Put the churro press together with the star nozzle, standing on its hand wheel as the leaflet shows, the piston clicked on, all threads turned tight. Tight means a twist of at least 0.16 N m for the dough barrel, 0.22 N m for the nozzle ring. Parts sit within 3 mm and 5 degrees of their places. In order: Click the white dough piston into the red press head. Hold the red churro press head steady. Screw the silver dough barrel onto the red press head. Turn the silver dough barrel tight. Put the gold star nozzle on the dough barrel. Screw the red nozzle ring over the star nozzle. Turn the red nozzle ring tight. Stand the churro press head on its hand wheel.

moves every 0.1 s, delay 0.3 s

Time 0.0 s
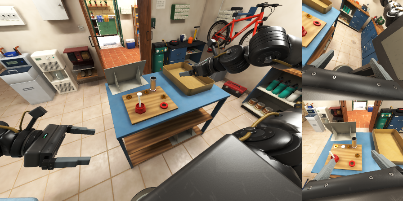C543 R547569382457554572580485559110e634539311 L450586288586548518535470411110e349567229

hold
B504500500
B515500500
B529500500
B543500500
B553500500
B561500500
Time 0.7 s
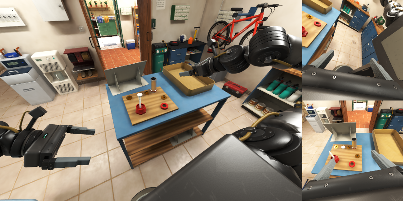C543 R547568382457553573580485558110e634539311 L450586288586548518535471411110e349567229

B563500499
B562500499
B556500499
B547500500
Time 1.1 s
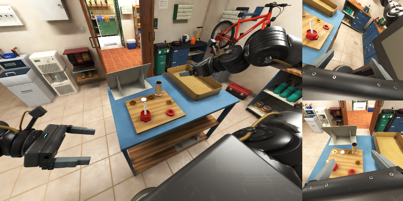C543 R547569382457554572580485559110e636539307 L450586288586548518535470411110e351567226

B535500500
B520500500
hold
hold
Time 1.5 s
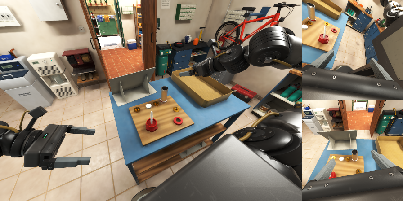C543 R547569382457554572580485559110e636539308 L450586287586548518535470411110e350567226

hold
hold
hold
hold
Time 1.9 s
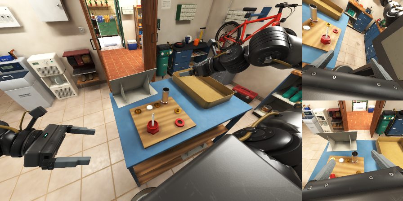C543 R547568382457554573580485559110e634539311 L450586288586548518535470411110e348567230

Re499509505
Re498519510
Re498524512
Re497520511
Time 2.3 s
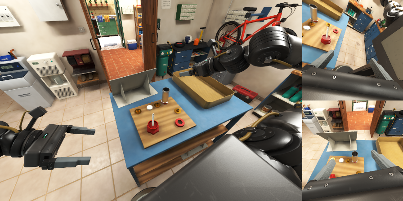C543 R547569382457554572580485559110e635539310 L450586288586548518535470411110e349567228

Re497515509
hold
Re499508506
hold
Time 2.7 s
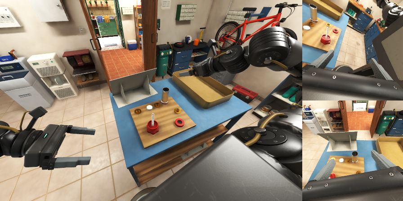C543 R547569382457554572580485559110e633547314 L450586288586548518535470411110e349567229

Re498506505
hold
hold
Re500502502
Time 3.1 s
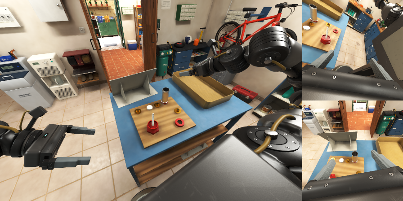C543 R547569382457554573580485559110e633550317 L450586288586548518535470411110e349567229

hold
Re500502502
hold
Re500501501
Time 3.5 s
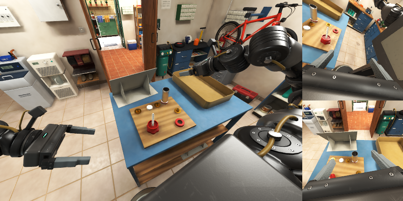C543 R547568382457554572580485559110e632550317 L450586288586548518535470411110e349567229

Re500500501
Re500501501
Re500500501
Re500501501
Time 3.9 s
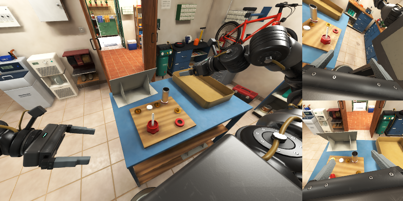C543 R547568382457554572580485559110e632551317 L450586288586548518535470411110e349567229

Re500500501
Re500501501
Re500500501
Re500500501
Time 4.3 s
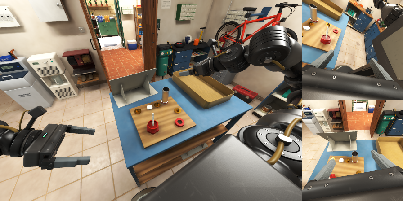C543 R547568382457554572580485559110e632551318 L450586288586548518535470411110e349567229

Re500500501
R496506501498502500472 L504506503501498501500
R488520505493505501500e485501521 L511519511503494502500
R478534510488508502500 L519532518505490503500
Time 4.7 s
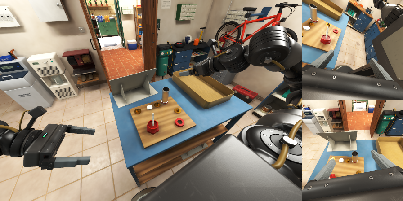C543 R547568382457554572580485559110e632551318 L450586288586548518535470411110e349567229

R473544513485511503500 L523540524506487503500
R471548514485513502500 L525544526507485503500
R470547513485514502500 L526544526507484503500
R471546512485515501500 L526544525508485502500
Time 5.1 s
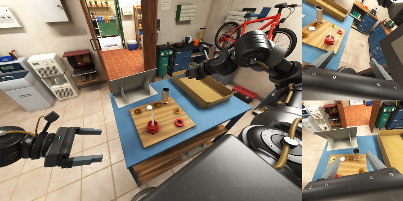C543 R542578385461561569584493554082e627553326 L455595293582549528544475413110e350571233

R472545511486515501500e461437523 L526544525508485502500
R472546511487515501500e456436522 L525543525509485501500
R472549514486518501500e447444525 L526543525510485500500e540570493
R473557518484522500500 L526542525510485499500
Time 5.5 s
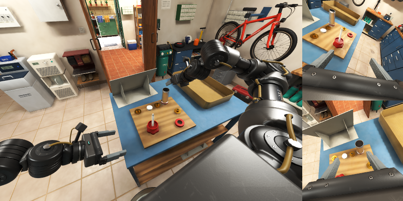C543 R530597389472573562593505537082e610555342 L466612303574548548561485422110e359588241

R472558518485522498500 L525544526510485498500
R470552513487519498500 L522543528510485497500
R472548510489518499500 L521541529510486497500
R473547510490518499500 L519536526510487498500
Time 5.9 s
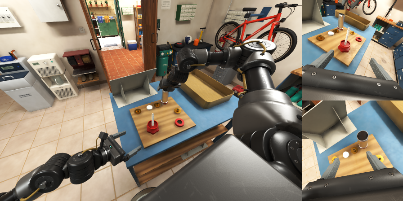C543 R519614395483583553598510515082e592540352 L476628313563541566574494434110e373613240

R472546510491518498500 L513528522508489499500
R471546511491518497500 L507519516506493499500
R470546511491517497500e437527503 L501509509503496499500
R473541509493516497500
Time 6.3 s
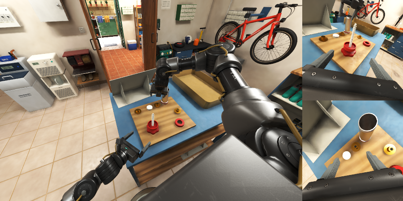C543 R508633400497590542599508489082e567545360 L484643324551530580584499447110e397638228

R479532507495513497500
R487521504497509498500 L501500499
R494511502
hold
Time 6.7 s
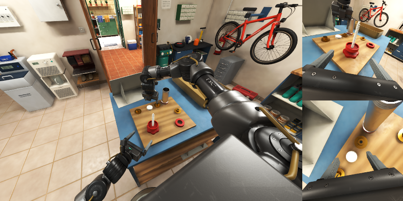C543 R497650403510594531594502466082e543556362 L485647326548526584587500451110e406642225

hold
hold
R499514497500500500490
R499528494
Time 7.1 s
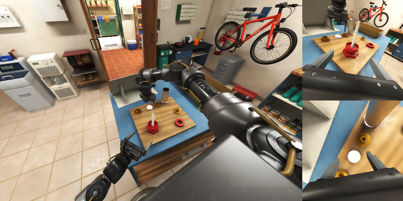C543 R494654404513595529592500461082e534561360 L485647326548526584587500451110e406642225

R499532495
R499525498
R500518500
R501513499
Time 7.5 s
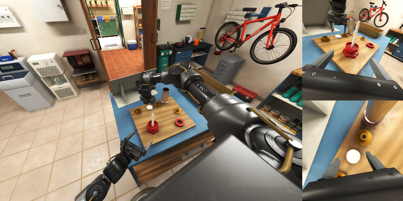C543 R494661403513595529592499461073e533564360 L485647327548526584587500451110e406642225

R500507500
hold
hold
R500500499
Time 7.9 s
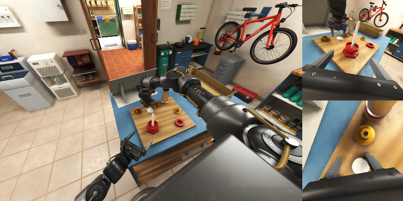C543 R494667403513595529592500461072e532570359 L485647327548526584587500451110e406642225

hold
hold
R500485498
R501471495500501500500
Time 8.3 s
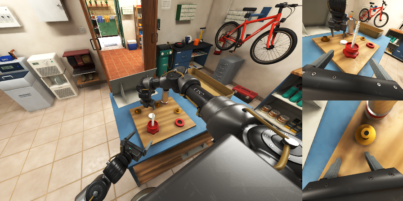C543 R494668403513595529592500461072e531570359 L485647327548526584587500451110e406642225

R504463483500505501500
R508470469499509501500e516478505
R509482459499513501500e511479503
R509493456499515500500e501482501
